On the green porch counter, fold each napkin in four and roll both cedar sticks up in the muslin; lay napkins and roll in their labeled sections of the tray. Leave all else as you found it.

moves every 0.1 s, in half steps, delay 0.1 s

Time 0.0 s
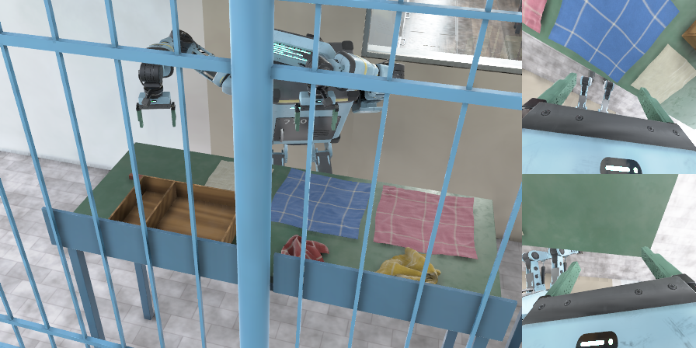C535 R401760699501600500400501494110e414710775 L544733650500600500400500493110e609702684

hold
B500502498
B502506493
B504512486
B505517479
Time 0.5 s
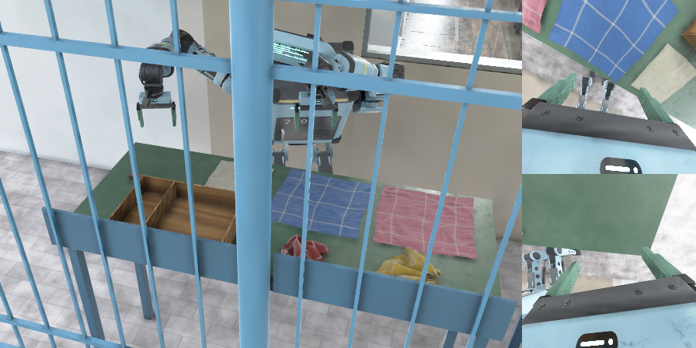C535 R402760701501600500400501495110e415710776 L544733649500600500400500495110e609702683

B507523473
B508527468
B509531463
B510533460
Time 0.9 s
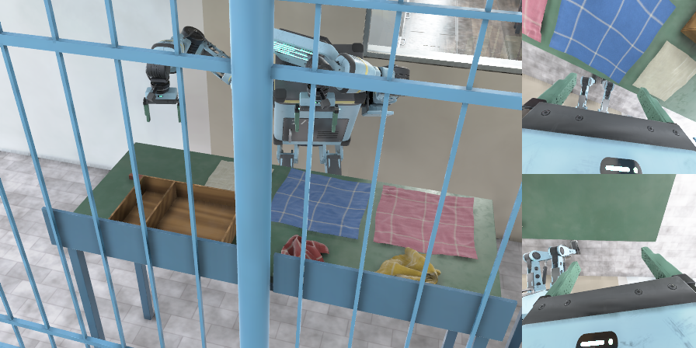C535 R407760710501600500400501503110e425710783 L544733647500600500400500503110e611702676

B511535458
B512536458
B512535458
B511533460
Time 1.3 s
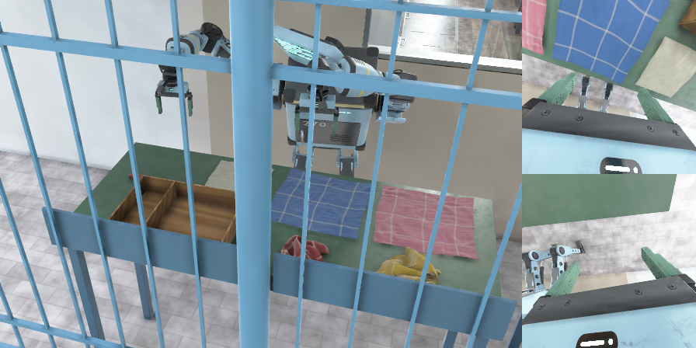C535 R416760724501600500401501516110e443710794 L544733644500600500401500516110e614702665

B510531463
B508528466
B507524471
B506519477
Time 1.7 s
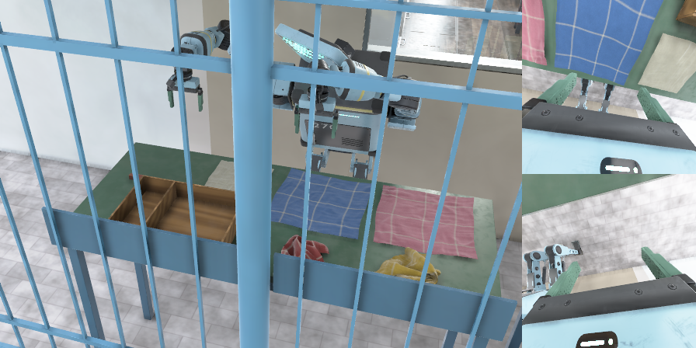C535 R425760735501600500404501527110e460710802 L544733641500600500404500526110e615702654

B504514484
B502508491
hold
hold
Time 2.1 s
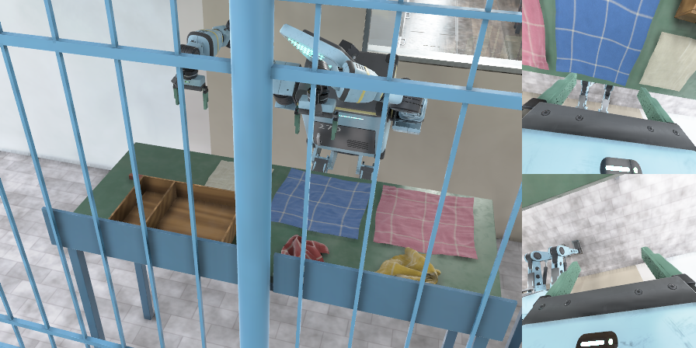C535 R429760738501600500405501531110e468710805 L544733640500600500405500530110e616702648

hold
hold
hold
hold
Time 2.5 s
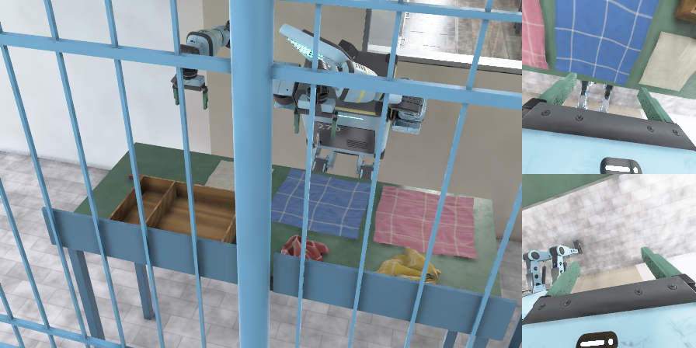C535 R428760738501600500405501531110e468710805 L543733640500600500405500530110e616702648

R500502498
R501508496498502498500e492512501
R503514491495502497500e486524504
R502518486495504495500e482532503
R503524479493504493500e475540498
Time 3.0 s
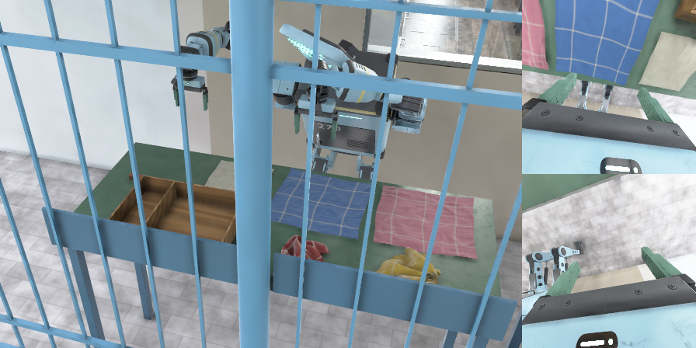C535 R429762737502600498405503531110e467712805 L543733640500600500405500530110e616702648

R506528473493504491500e471548496
R509528464491504491500e467556493
R511528456491504491500e464560487
R514526447491504491500e460562478
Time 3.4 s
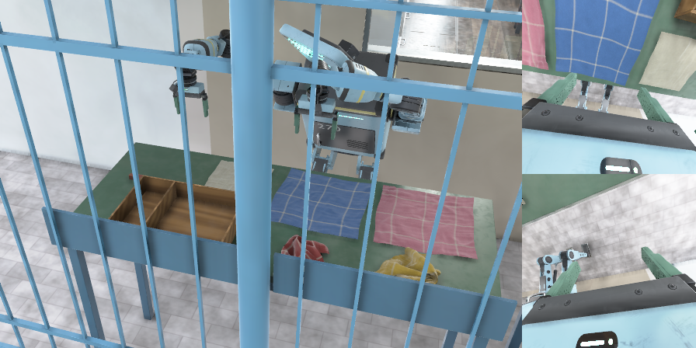C535 R430767732508599492407510534110e461722804 L543733640500600500405500530110e616702648

R519524438493502491500e457564468
R521518430493500493500e455560456
R524510421493498493500e455556448
R529502414491496495500e455550434
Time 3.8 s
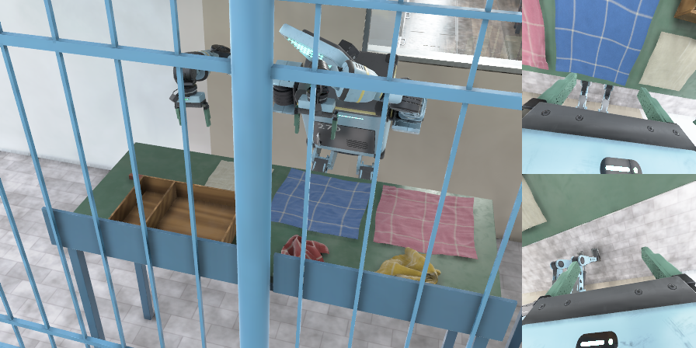C535 R434772719514598486408518535110e452736797 L543733640500600500405500530110e616702648

R534492408494492499500e456542424
R540482405494488501500e458526411
R544474406494486503500e466512410
R545468412495486505500
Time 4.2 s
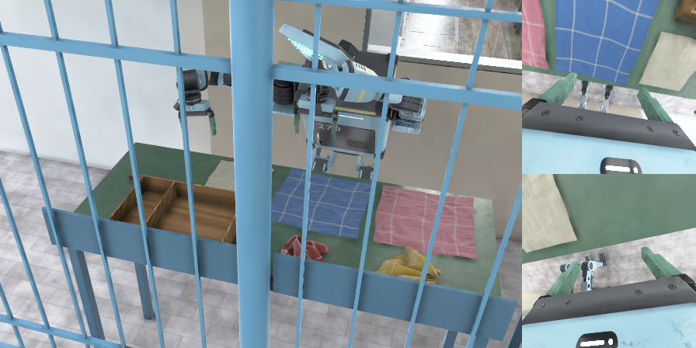C535 R441770699516597483406521528110e442744781 L543733640500600500405500530110e616702648

R546462418497488509500
R547458424498488510500e486482411 Le500500500
R548456432498488510500e494470420
R545452440496490513500e499466427
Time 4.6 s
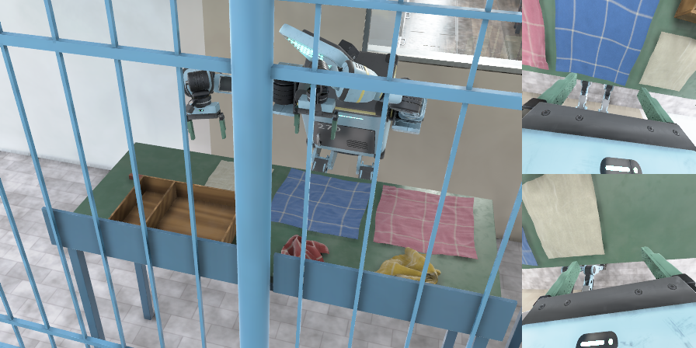C535 R451763682513598482403516519110e438743761 L543733640500600500405500530110e616702648

R543456451498492514500e502468435
R538460460498494512500e505468444
R533464466498494510500e507472452
R527472476498494510500e507474467
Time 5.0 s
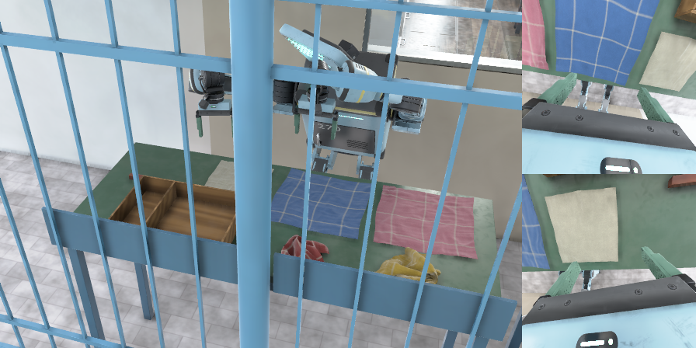C535 R461753671504598481401507512110e438736746 L543733640500600500405500530110e616702648

R520478483497496509500
R514484488499498506500
hold
R502498498
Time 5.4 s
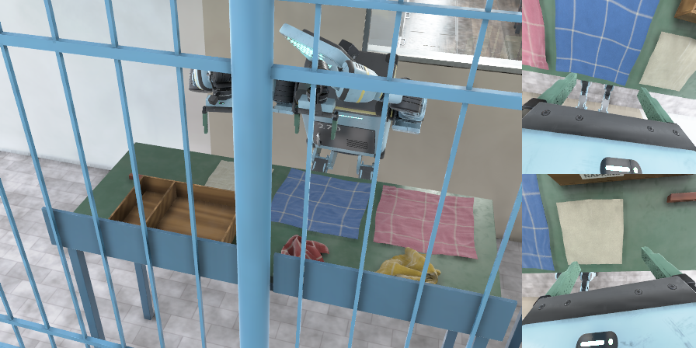C535 R466748667498598480400500509110e439732740 L543733640500600500405500530110e616702648

hold
hold
R517500479500492500496 L513500478500510500496
R534500458502484502491 L527502455500520500491
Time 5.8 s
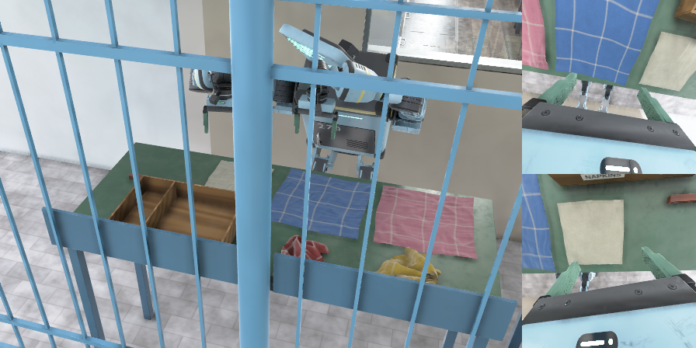C535 R466748666498598479400500509110e440731739 L543733640500600500405500531110e616702648

R542502447504480501500 L534504444500522500500
R542502447504478501495e519482442 L534506446500524500495
R540502447504476501500e523482440 L532508446500526500500
R540502447505476503494e525486439 L532510446500526500494
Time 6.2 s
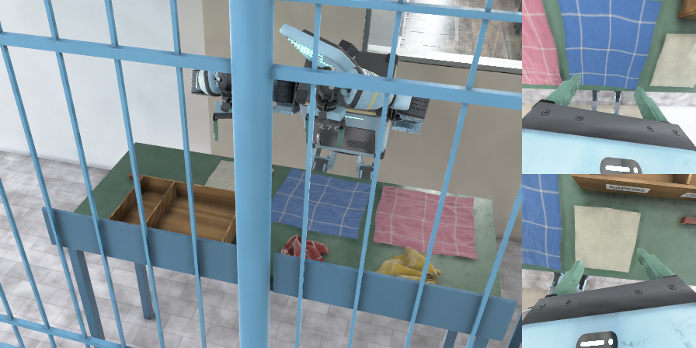C535 R475748655500598482400499493096e443728728 L551734628500600500412500548096e620705645

R542504445505476503500e529488437 L534514444500528500500
R544506443505474503494e533488436 L535516442500530500494
R544506443504472501500 L535518442500530500500
R544506443504472501493 L533522442498532500493
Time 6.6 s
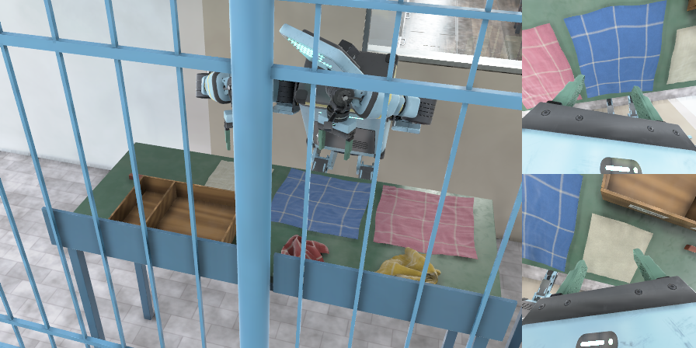C535 R484749643501599486403497474084e449726715 L558736616500600500424500565084e625709642

R542506443505470503500 L533526442498534500500
R542508443505468503493 L532530444500536500493
R540510443507468503500 L530532445500536500500
R536510446507468503493 L528536447500538500493
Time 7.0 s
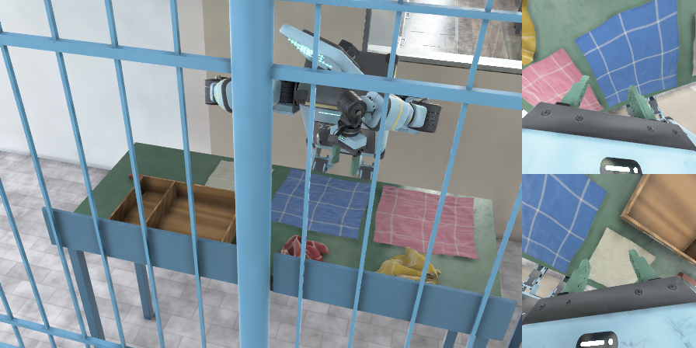C535 R494750631502600491412498452070e458725701 L565742604500600500443500582070e629714638

R533510450505468503500 L525536454500538500500e511518492
R531512453505468503493 L521538456498538500493
R527514455505468503500e550494460 L518538461498536500500
R522514458505468503494 L515540465500536500494
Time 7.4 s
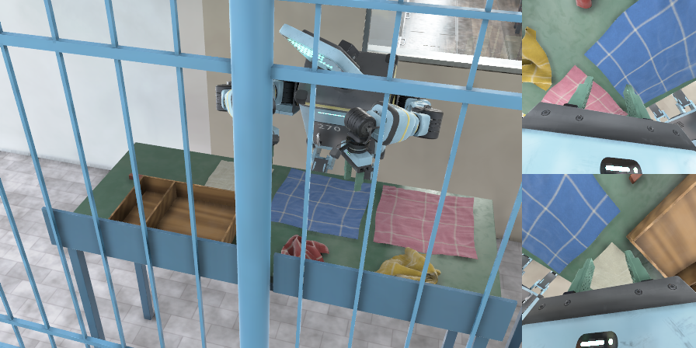C535 R501753620502600496426499432056e470725690 L571750594500600500469500595056e631718636

R516514463505470503500 L511538470500536500500
R515518467505472503496 L508538474500534500496
R513524470502474502500 L507540479498532500500
R510534474500476500496 L505544481498530500496
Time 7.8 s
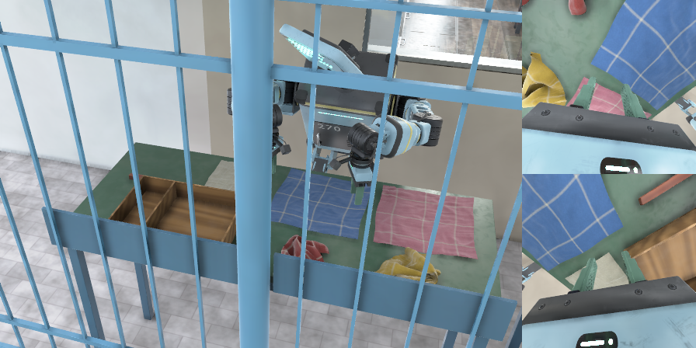C535 R505756612500600500443500418046e480724683 L573759588500600501494499600046e631724634

R508546476500480500500 L503546483500528500500
R507554479500482500497 L502548486500526500497
R507560481500482500500 L502550490500526500500
R505562483500482500497 L503550491500526500497e503520493
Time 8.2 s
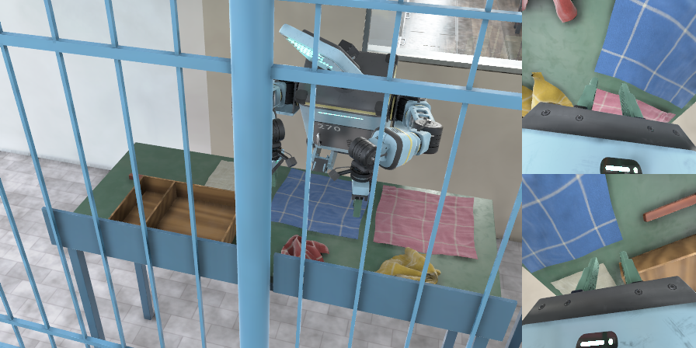C535 R507767607500600500456500410039e484729679 L574769584500600500515500599039e632729633

R504562485500482500500 L501548492500524500500e504518497
R500556488500484500500 L499544494498520500500
R499534492498490500500 L500530498500512500500
hold
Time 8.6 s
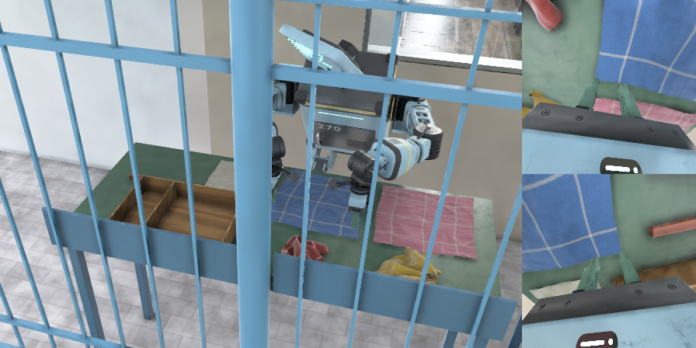C535 R507779604500600501468501405036e485736677 L574779583500600500531500595036e633734632

L500498500
hold
R500502500
R502512502 L500510500
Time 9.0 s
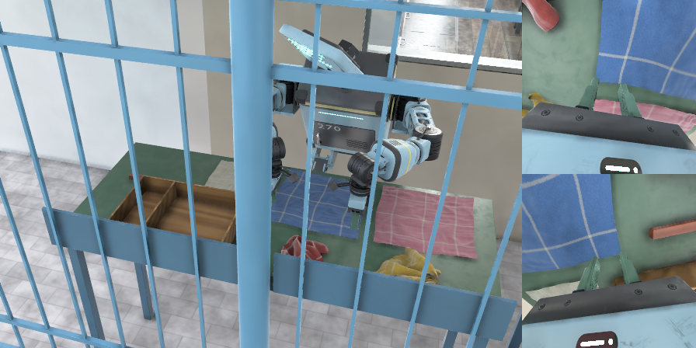C535 R507779604500600500468500405036e485737677 L574779583500600500532500595036e632735632

R503522504 L498522500
R500530502 L498532500
R500534502e492510503 L498534502
R502532502 L500532502
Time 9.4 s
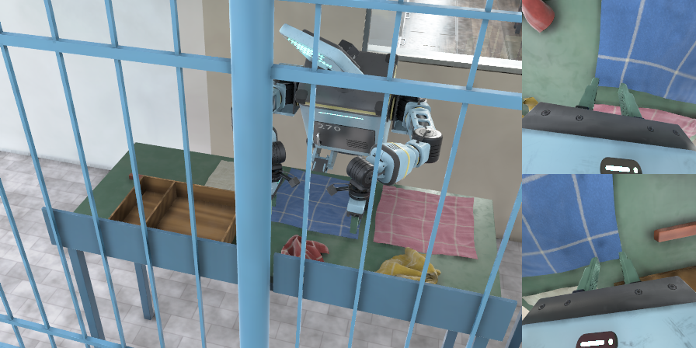C535 R508784604500600500468500405036e483739677 L574784583500600500532500595036e633737631

R503524504 L500526502
R500516502
L498504500
R500500500
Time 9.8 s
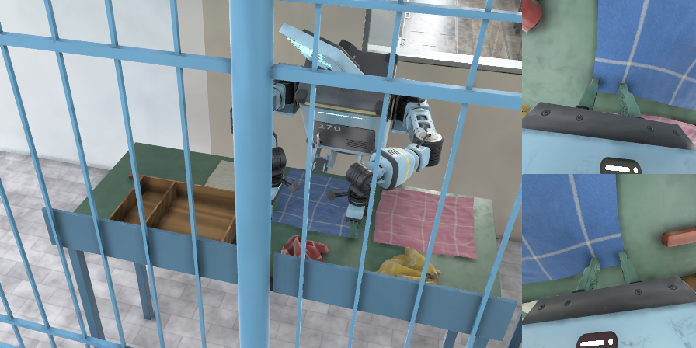C535 R508789605500600500468500405036e482741678 L574789583500600500532500595036e634740631

L500500500
hold
R500502500 L500502500
R500504500 L500504500
R500506500 L500506500
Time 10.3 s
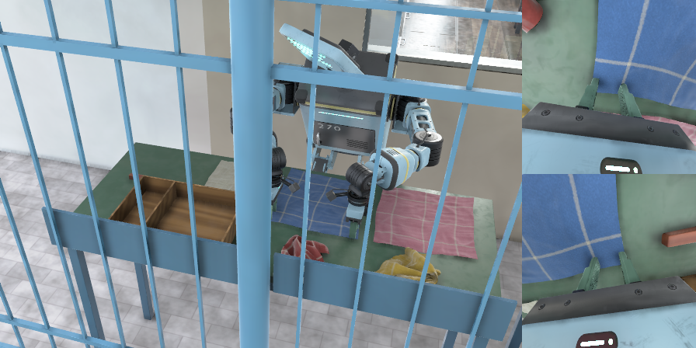C535 R508789605500600500468500405036e482741678 L573789583500600500532500595036e634740631

R498506500 L500508500
R498506500
R500506500
L500506500
R500508500
hold
R500506498
hold
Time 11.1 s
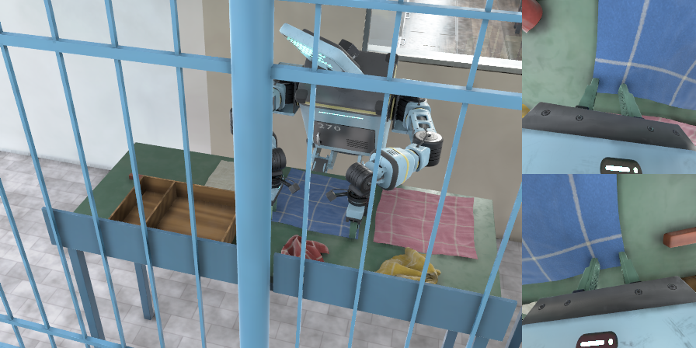C535 R508790605500600500468500405036e482742678 L573789583500600500532500595036e634740631

hold
R500506500500500500493 L500506500500500500493
R500506502
R500506502500500500492 L503508504500500500490
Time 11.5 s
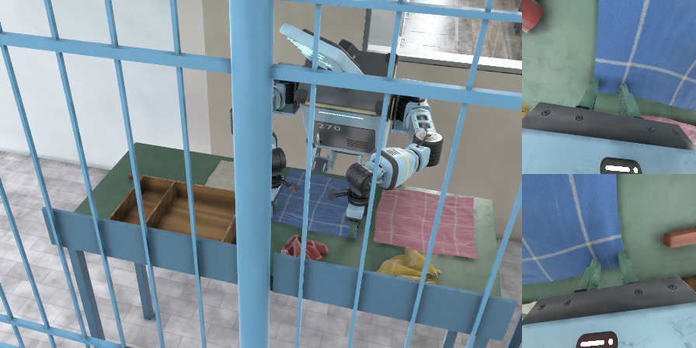C535 R508790605500600500468500405029e482742678 L573789583500600500532500595029e634740631

R500506502 L503506504
R501506504500500500497 L503506504500502500496
R501506504 L501508504
R501506504500500500495 L501506504502500498496
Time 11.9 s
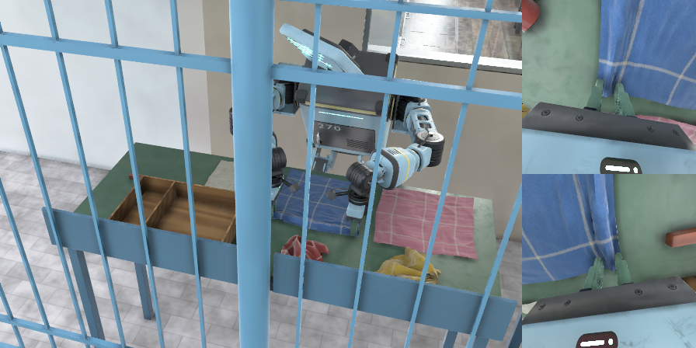C535 R508790606500600500468500405022e481742678 L574789584499600500532501595021e635740631

R501508504 L503506506
R501506504500500500496 L503506504500500500495
R501506506 L503506504
R501506506500500500497 L503506504500500500497
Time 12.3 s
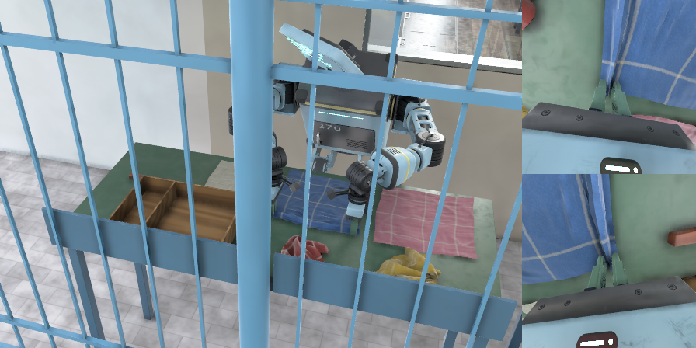C535 R509790607500600499468500405012e480742679 L574789585500600500532500595012e636740631

R501506504 L503508506
R501506504502500502497 L503506506502500500497
R501508504
R501508504 L503508504
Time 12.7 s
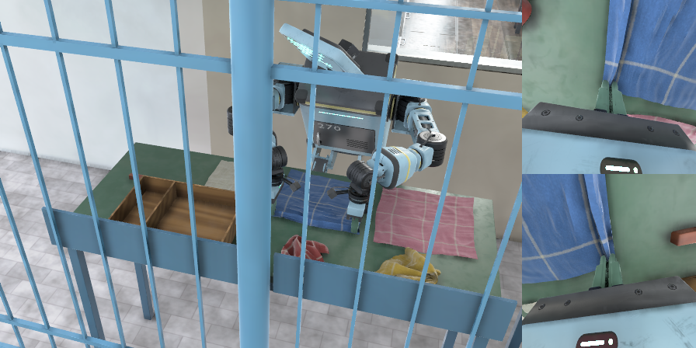C535 R509790608500600500468500405003e480742679 L574789586500600500532500595002e637740631

R501506506 L503508506
R501506506 L503506506
hold
hold
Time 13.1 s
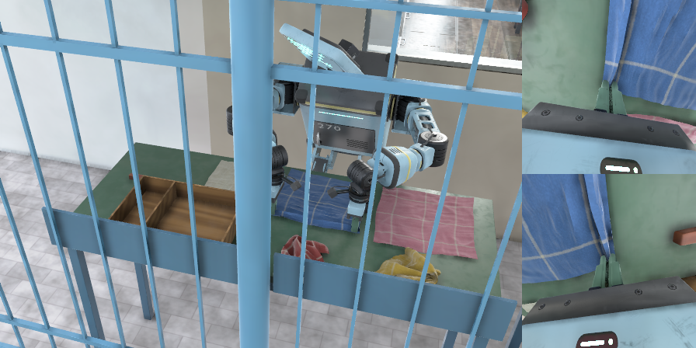C535 R509790609500600500468500405003e479742679 L575789587500600500532500595002e638740631

hold
R500508500 L500508500
R500508500500500500500
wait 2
R503496506500500500500 L503496506498500500500
R504486510496500501500 L504486510496500501500
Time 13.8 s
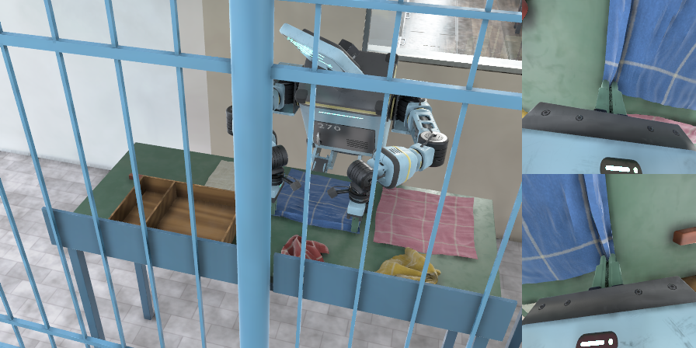C535 R509790609500600500468500405003e479742680 L575789587500600500532500595002e638740631

R504476514494500503500 L506476511494500503500
R504472515494500503500 L504470515494500503500
R506470515496500501500 L506472515494500501500
R506472515496500501500 L507472517496500501500
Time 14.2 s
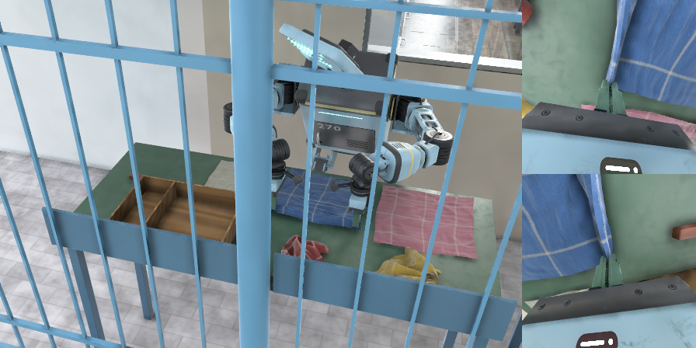C535 R510785611498600496468496405003e476740682 L576785589498600496532504595002e642738631

R507472519494500503500 L507470519496500503500
R508470523492500503500 L507470521494500503500
R510470525494500503500 L508472525492500503500
R510470527494500501500 L510470527492500503500
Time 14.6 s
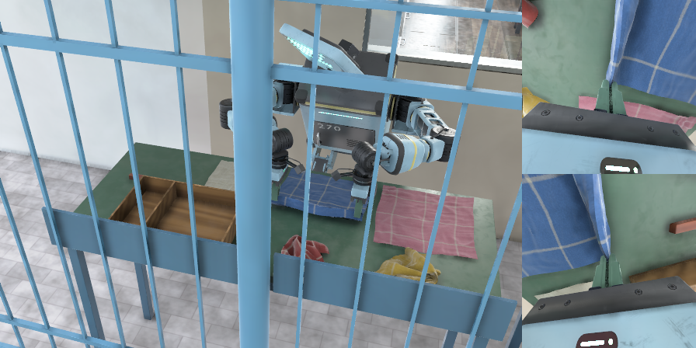C535 R512779615497600492468491406003e472737684 L577779593497600492532508594002e647735631

R513472530492500501500 L513472530494500501500
R512474535492500503500e481480519 L512474535494500501500e528480508
R514476536494500503500 L512476537492500503500
R514478538492500503500 L514478536492500503500
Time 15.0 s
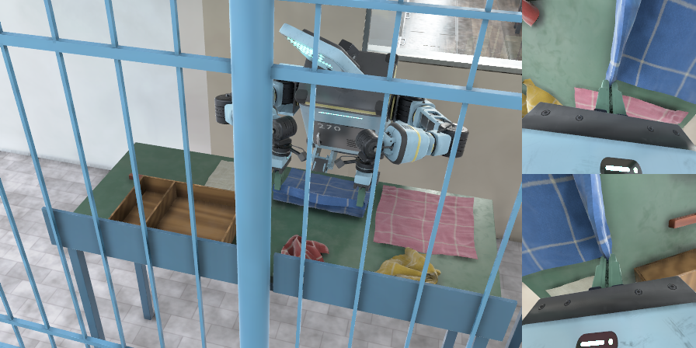C535 R514773622495599486468485406003e468734688 L579773600495599487532514594002e653732633

R514482538492500503500 L514482538492500503500
R514486538492500503500 L514486540492500503500
R516492540494500501500 L514490538492500503500
R516496540494500501500 L514494538494500503500
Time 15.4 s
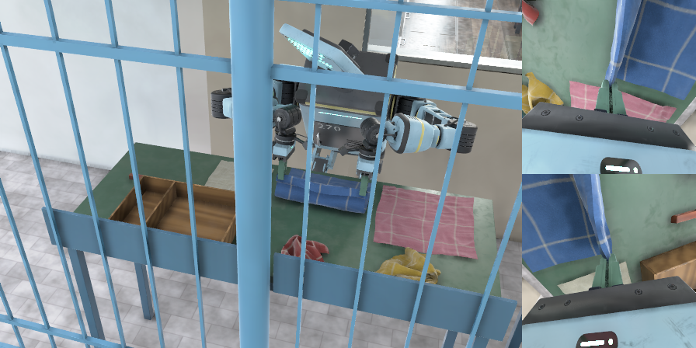C535 R517769630493598480469479407003e465732692 L582768608493598480531521593002e660730634

R514498538494500503500 L514498536494500503500
R513500534492500503500 L513502534494500501500
R513504532494498501500e490494512 L511504533494500501500e517494507
R511506531494500501500 L511506531494500503500e517496507
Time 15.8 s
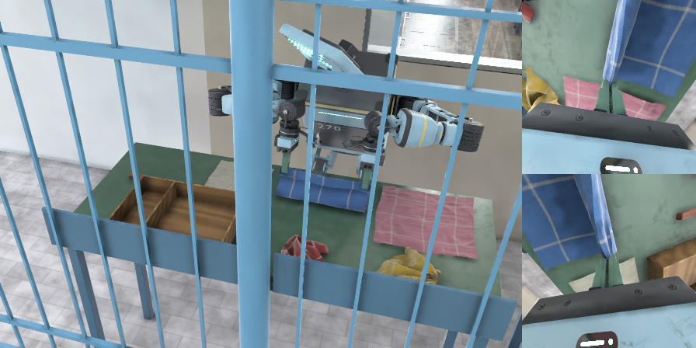C535 R520768639491596475469473409003e462731695 L585768616491596475531526591002e666729636

R509508529494500503500 L511508529494500503500e519498507
R510510527496500503500 L510510527
R510512525496500501500 L508512525496500501500
R507512521496500501500 L508514523496500501500
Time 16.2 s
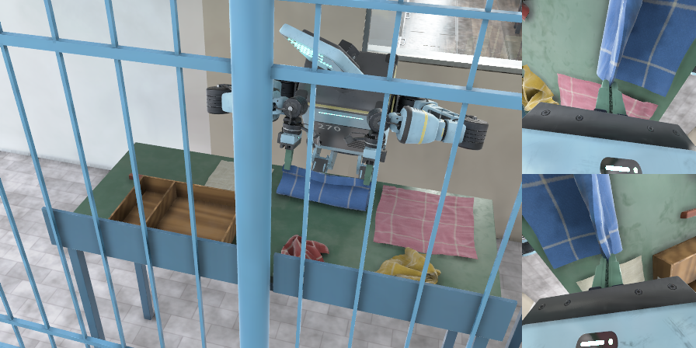C535 R522770645490595471470469410003e460731697 L588770623490595471530531590002e669729637

R504508514 L506508513
L503502504
hold
hold
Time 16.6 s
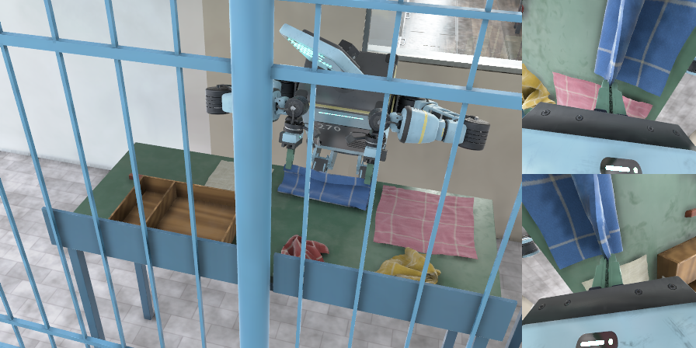C535 R523772648489595469470467410003e459731697 L589771626489595469530532590002e671729638

hold
hold
hold
R503506508498500502500 L504506510496502503500
R507512517494500503500 L507514517494502503500
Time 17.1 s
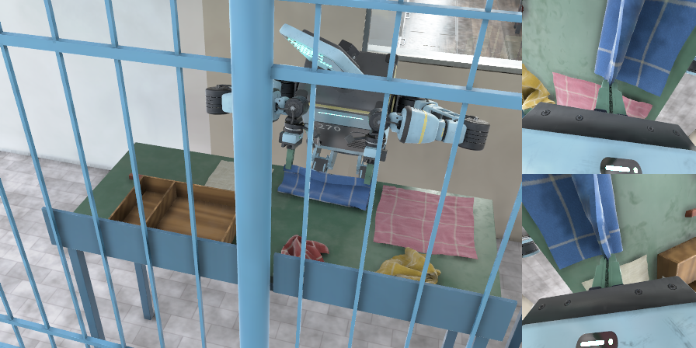C535 R523772648489595469470468410003e459731697 L589771626489595469530532590002e671729638

R510516523494500501500 L510518523494500503500
R510520525494500501500 L508520523
R510526527 L508524525496500501500
R510530527 L510528527
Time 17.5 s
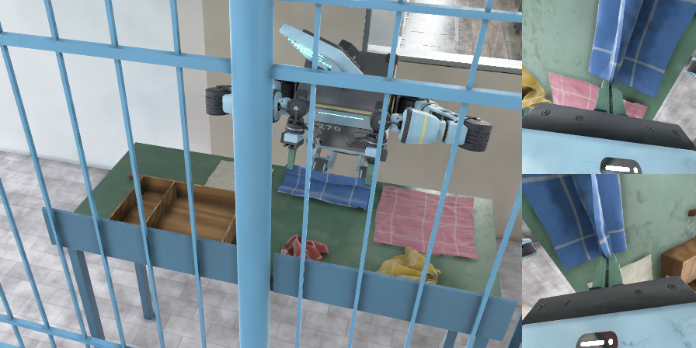C535 R525775652488593465470463412003e459732698 L590775630487593466530536588002e673731638

R510530525 L510530527
R510532523 L508532523
R507532521e504506497 L507532519
R507532517e502506498 L507530517
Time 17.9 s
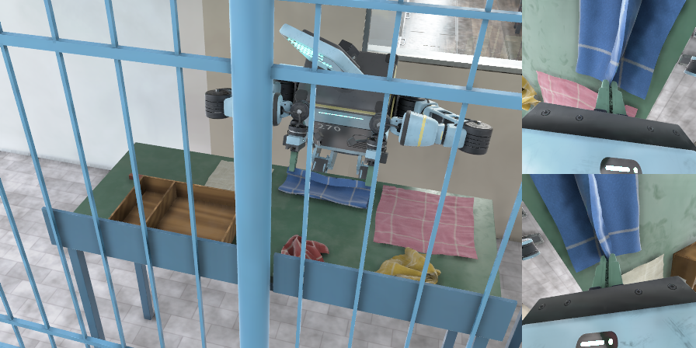C535 R527782658488593465470463412003e459736697 L592781636487593465530538588002e674734638

R506528513e501512496 L506528515e502506498
R504524512 L504524512
R501514508 L503514506
hold
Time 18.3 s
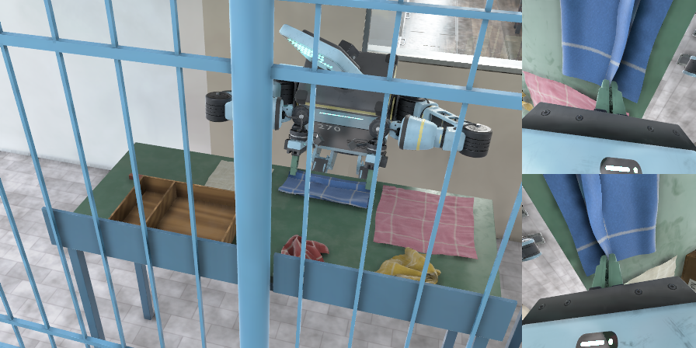C535 R528788661488593465470463412003e459738696 L593787639487593465530538588002e674736638

hold
hold
R500496502500500500507 L500496502500500500507
R501494504498500500517 L501494504500500500517
R503490506 L501490506
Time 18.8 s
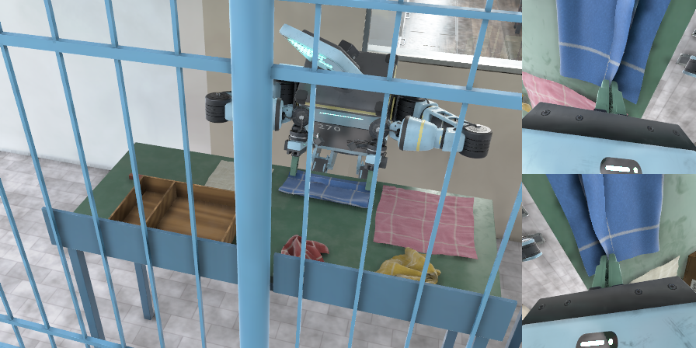C535 R528788662488593465470463412006e459738696 L593788639487593465530537588008e675736638

R503488506500500500509 L501488506500500500508
R501484506 L501484506
R501480504500500500503 L503482506500500500504
R501478504 L503480504
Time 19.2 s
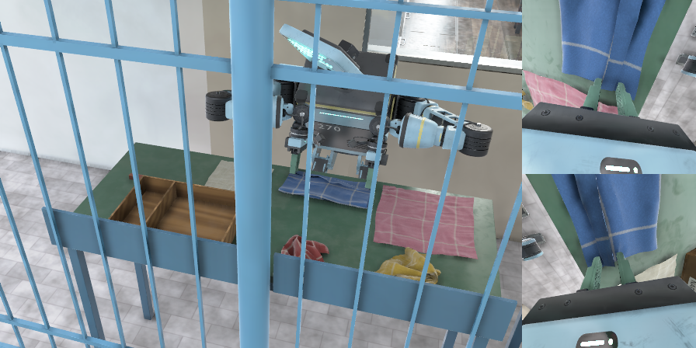C535 R528786663488593465470463412028e459736697 L594785640487593465530537588027e675735638

R503478504 L501478504
R502478502 L500478502
R500480500500500500504 L500478502500500500503
R498480502 L500480500
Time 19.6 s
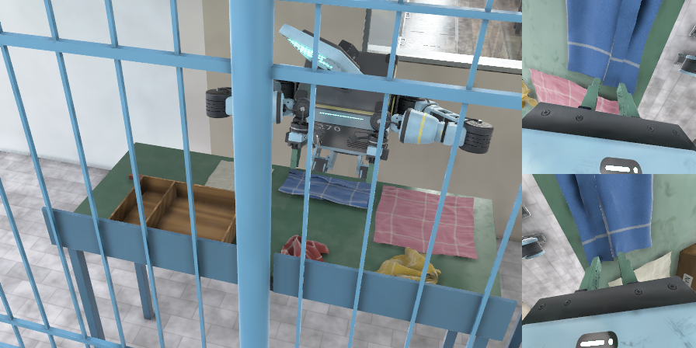C535 R529781664488593464470462412031e459734697 L594781641487593465530538588031e675733639

R500482502 L500482500
R500484500 L500484500
R500486500 L500486500
hold
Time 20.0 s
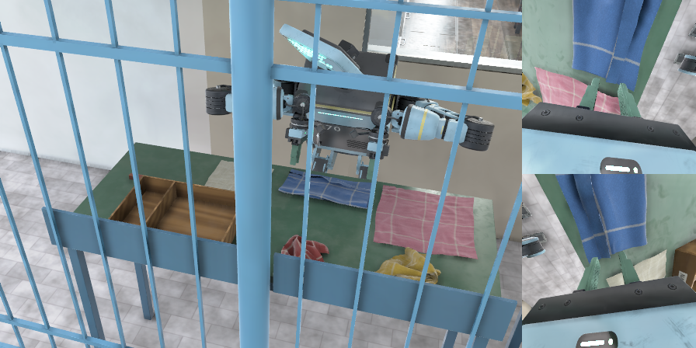C535 R529777664488593465470462412035e459732697 L594776641487593465530538588034e675731639

hold
hold
hold
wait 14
R500502488508500499494 L492502489508500497495
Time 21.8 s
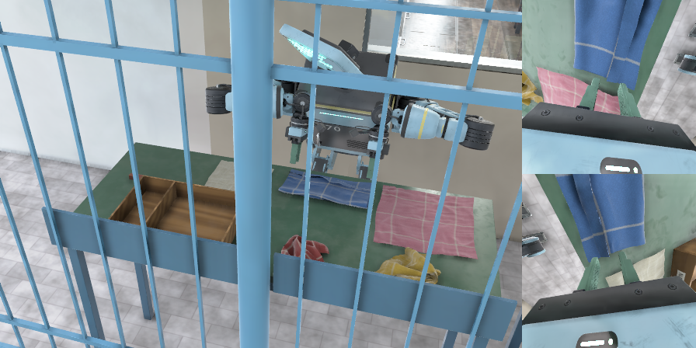C535 R529776664488593465470462412035e459731697 L594776641487593465530538588034e675730639

R498504476515500496486 L487504480515500494487
R497508470521500493500 L484508474521500493500
R497512470523500490490 L484510474521500493490
R500516472523500490500 L484514476523498490500e476502490
